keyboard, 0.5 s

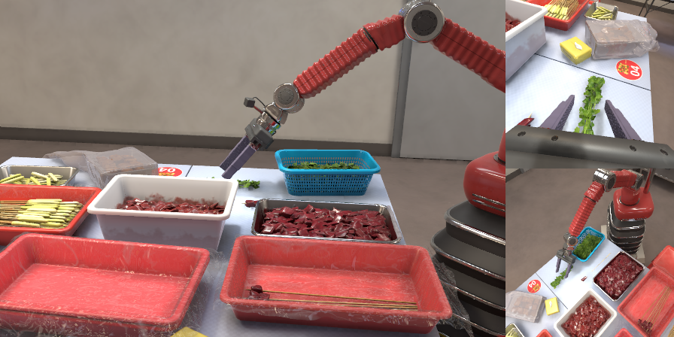R -65 560 1593, -64 76 -8, -12 1 99, 74. Camera 613, 1 33 94, 100 -2 0

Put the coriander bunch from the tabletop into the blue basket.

> a2 f12 w2
